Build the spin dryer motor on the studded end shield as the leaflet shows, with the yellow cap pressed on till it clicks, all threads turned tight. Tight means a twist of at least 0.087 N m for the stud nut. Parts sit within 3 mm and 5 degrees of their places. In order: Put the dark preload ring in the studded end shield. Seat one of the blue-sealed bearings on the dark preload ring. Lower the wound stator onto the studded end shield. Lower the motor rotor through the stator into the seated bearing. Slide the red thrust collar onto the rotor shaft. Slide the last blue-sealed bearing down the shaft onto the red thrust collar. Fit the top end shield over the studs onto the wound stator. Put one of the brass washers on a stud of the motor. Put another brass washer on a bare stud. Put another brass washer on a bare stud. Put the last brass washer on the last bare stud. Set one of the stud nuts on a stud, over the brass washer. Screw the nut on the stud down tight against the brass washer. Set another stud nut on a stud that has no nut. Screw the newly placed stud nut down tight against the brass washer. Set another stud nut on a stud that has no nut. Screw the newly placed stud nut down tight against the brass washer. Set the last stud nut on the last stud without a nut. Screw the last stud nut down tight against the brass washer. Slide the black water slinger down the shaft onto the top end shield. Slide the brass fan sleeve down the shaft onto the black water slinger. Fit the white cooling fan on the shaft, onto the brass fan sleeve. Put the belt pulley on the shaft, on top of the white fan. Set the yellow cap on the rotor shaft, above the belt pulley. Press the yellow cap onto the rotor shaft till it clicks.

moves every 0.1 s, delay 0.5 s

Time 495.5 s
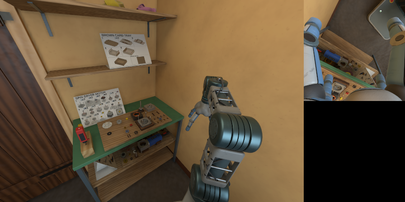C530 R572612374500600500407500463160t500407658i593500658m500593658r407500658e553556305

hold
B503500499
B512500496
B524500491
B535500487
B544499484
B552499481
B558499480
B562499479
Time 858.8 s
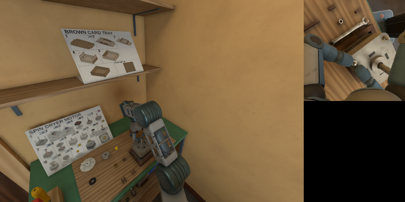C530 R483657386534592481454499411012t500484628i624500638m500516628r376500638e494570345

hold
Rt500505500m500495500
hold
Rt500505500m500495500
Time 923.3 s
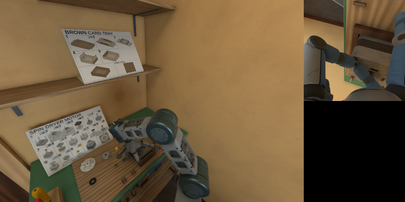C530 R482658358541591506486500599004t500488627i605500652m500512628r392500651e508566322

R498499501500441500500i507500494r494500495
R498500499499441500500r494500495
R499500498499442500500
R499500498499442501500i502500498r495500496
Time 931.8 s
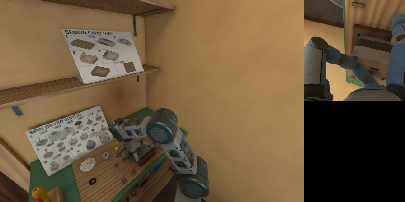C530 R482657358541591503493500600000t500491626i601500655m500508625r392500651e508566323

R503501501499466500500t500495500m500504500
R503500502500450501500t500495501m500505501
R502499502500443501500m500504500
R500498502500441500500i505500497m500503500r497500498
R498498502500441500500t500499501i514500491m500502501r493500495
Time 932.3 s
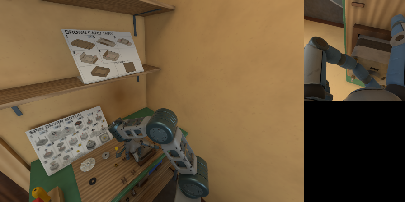C530 R482657358541591504491500600000t500491625i600500655m500509625r391500650e508566323

R498499502500442500500t500499501i514500491r490500492
R498500501500442500500i512500492r490500492
R498500499500441500500t500499501i511500492m500501501r491500492
R499500498499441500500i509500493
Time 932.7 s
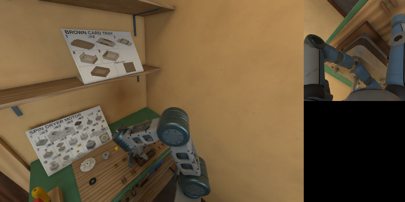C530 R483657359527591530426500567008t500486626i600500655m500513626r391500650e516561316

R500501497499441501500
R500501498499441501500i505500496r498500498
R501500499500455501500
R501499500500478501500
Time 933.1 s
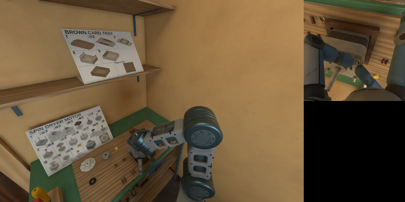C530 R481657360499591541400501495010t500485627i614500647m500515627r383500644e534556311

hold
R500500501
hold
Rt500505500m500495500
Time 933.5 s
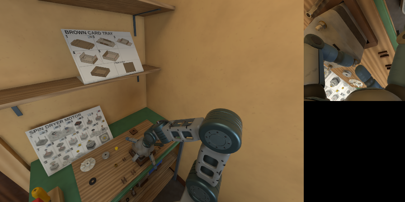C530 R480658359468592524441501419011t500485627i622500640m500515627r377500639e546556307

hold
Rt500505500
Rt500505500m500495500
R500500500499512500500t500505500m500501500
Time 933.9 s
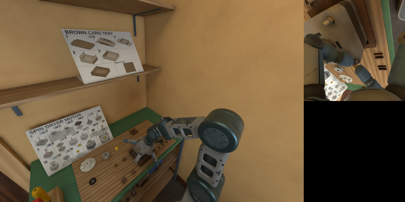C530 R480658358463591517458501409011t500485627i624500639m500515627r376500638e547556308

R500501500499533500500t500502498i499500500m500497497r501500501
R500502500500550500500t500503495i496500503m500493493r504500503
R499501500500557500500t500504493i493500506m500489490r507500506
R500501501500559499500i493500505m500490491e466502509
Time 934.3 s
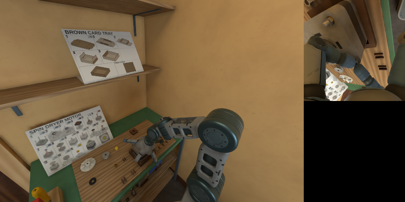C530 R480658358463591517458500409003t500490628i624500639m500511627r376500638e547556308

R500500501500560499500i493500505m500490492r507500505
R501500500501560500500t500505496i493500505r507500505
R500500500501559499500i493500505r507500505
R500500500500559499500i493500505r507500505
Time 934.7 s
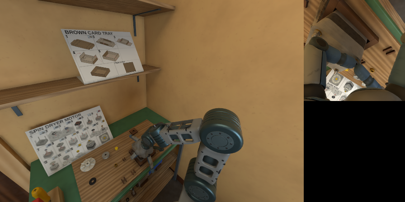C530 R480658359477592533417499444002t500490628i621500640m500512627r378500640e546556307

R500501500500559500500i493500505m500491491r507500505
R500501500500559500500i493500504r507500504
R501501500500559500500i492500504r507500504
R501500501500545500500i492500504
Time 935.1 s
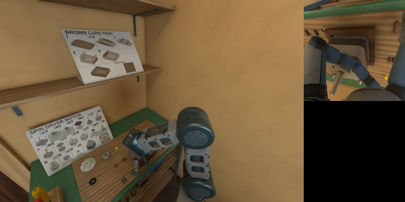C530 R482658359512592538404500530002t500490627i613500646m500511628r387500647e530557311

R501500501500522500500i493500503r505500503
Re499505502
hold
hold
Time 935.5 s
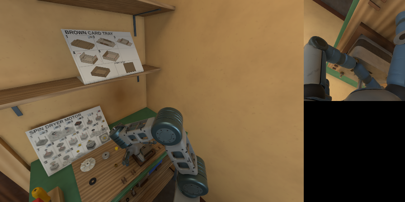C530 R482658358538591515464500593001t500490627i605500652m500511628r395500652e512562319

hold
Rt500502498m500495495
R501500501500496500500t500501500m500501500
R501500501500479500500t500498500m500502500
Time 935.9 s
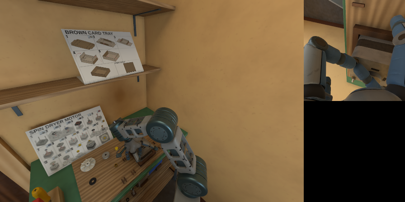C530 R483658358541591502494500600001t500490627i598500655m500511628r399500655e508566323

R501500502500461501500t500495500m500505500
R502499502500449501500
R501499502500443500500i502500499r498500499
R500498502500441500500i512500494r487500492
R499499502500442500500t500499500i520500489r482500488
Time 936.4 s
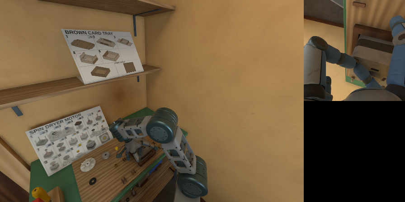C530 R483658358541591505488500599002t500490627i597500655m500511628r400500655e508566323

R498499501500442500500i517500490r483500488
R498500500500441500500i516500489r487500490
R498500499500441500500i510500492r491500493
R499500498500441501500i507500494r494500495
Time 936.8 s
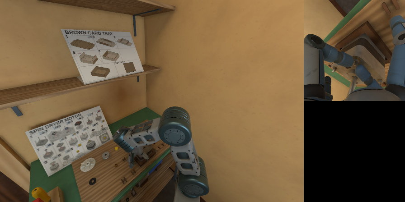C530 R482658360525592532421500562011t500485627i598500655m500516628r400500655e517560316

R500501498499441501500i504500496
R501500498499445501500
R501499499500466501500
R500499500500488501500
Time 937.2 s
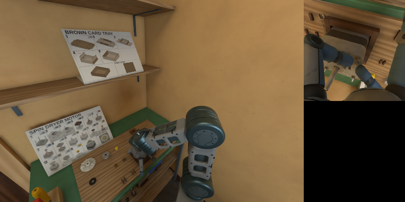C530 R481658360492592539402501478012t500484627i618500643m500516628r381500642e536556311

R500500500
hold
hold
hold
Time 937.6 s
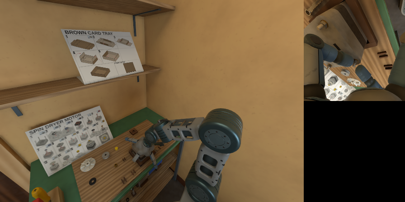C530 R480658359467592522445500417012t500484627i623500639m500516628r376500638e546556307

R499500501500514500500
R499500501500528500500
R500500500500532500500
R501500500500530500500
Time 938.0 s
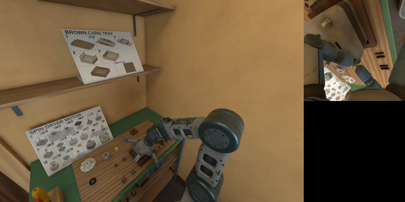C530 R480658358464591519454500411012t500484627i624500638m500516628r376500638e547556307

R501500500500519500500
hold
hold
hold
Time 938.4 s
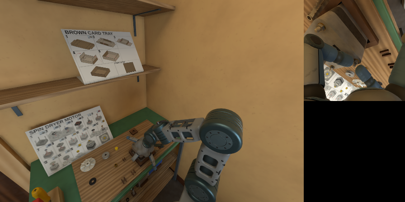C530 R480658359470591527432500427012t500484627i624500638m500516628r376500638e547556307

R499500500500500499500t500505500m500495499
hold
R500500500t500505500m500495500
R501500500500501500500t500505500m500495500
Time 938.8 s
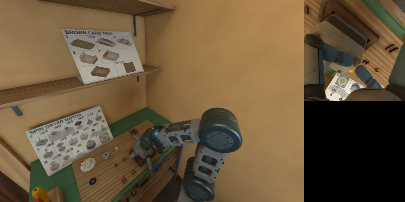C530 R480658359477591533417499444012t500484627i624500638m500516628r376500638e545556307

R501500500500510500500t500505500m500495500
R501501500500521500500t500502498i500500501m500496497e489502501
R500502500500535500500t500507491i497500503m500487486r503500502
R500501500500547500500t500511485i494500506m500481476r506500505
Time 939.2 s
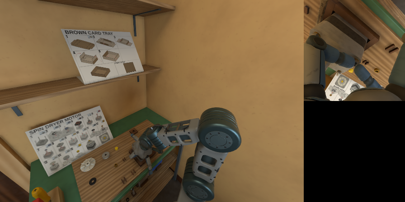C530 R480658359477591533417500444004t500489627i624500638m500512627r376500638e545556308

R500501502500553499500t500511487i493500506m500479473r507500506
R501501501500550500500t500512488i493500505m500479473r507500505
R501500501500532500500t500512489i493500505r507500505
Ri493500505r507500505
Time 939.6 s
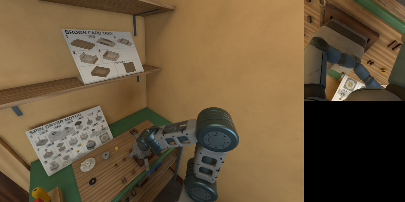C530 R481657359485591538407500464001t500491628i624500638m500512629r376500638e543556308

Ri493500505r507500505
R501501501500500500500i493500505r507500505
Ri493500505r507500504
Ri493500504m500478472r507500504
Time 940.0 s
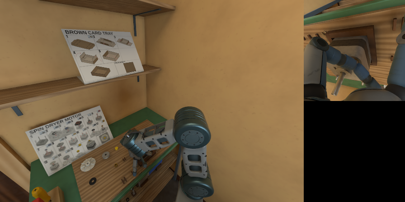C530 R482658359513592538406500534000t500492625i616500645m500511628r384500645e527558312

Rr507500504
Ri498500501r507500504
Ri497500501r506500503
Ri496500502
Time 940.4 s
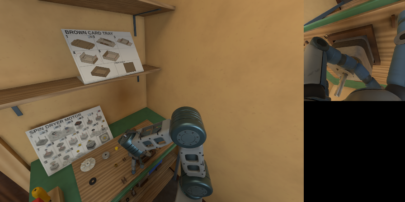C530 R482658359515591537407500538000t500492626i608500650m500511628r392500650e525558313

hold
Rt500511489i496500502m500478471
hold
R501501501500502499500
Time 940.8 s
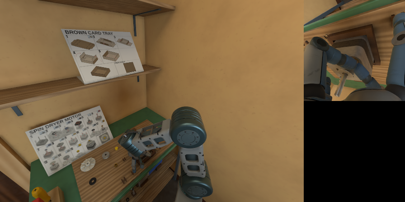C530 R482658359515591537407500538000t500492626i603500653m500511628r400500655e525558313

R501501501500514499500
R501501501500527500500
R501501501500534500500
R501501501499537500500
R501501501499537500500
